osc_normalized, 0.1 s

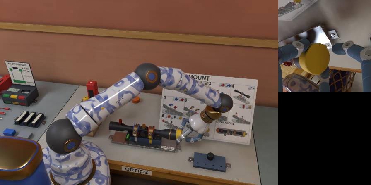R 383 -366 72, 2 55 -84, -87 -40 -28, 48, tips 0 -36 147, 20 11 143, -32 19 147. Base. Camera -491 -384 915, 80 19 -57, 22 -98 -3

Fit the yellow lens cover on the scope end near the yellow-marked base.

[0.001, 0.017, -0.011, 0.087, 0.005, 0.001, 0.54, 0.000, 0.000, 0.000, 0.000, 0.000, 0.000, 0.000, 0.000, 0.000, 0.000, 0.000, 0.000]
